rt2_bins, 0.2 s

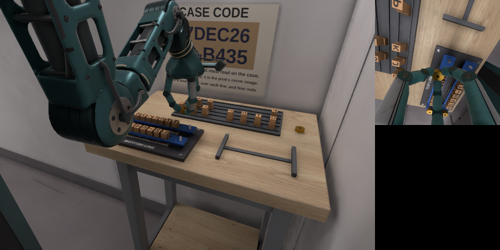R 334 242 83, 0 0 -100, -87 -50 0, 20, tips 0 -17 152, 16 9 152, -17 10 152. Base. Camera 114 -286 354, 34 80 -50, 92 -40 -1

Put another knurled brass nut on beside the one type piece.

0 127 108 129 128 128 127 247 128 128 128 128 128 128 128 128 128 128 128 128
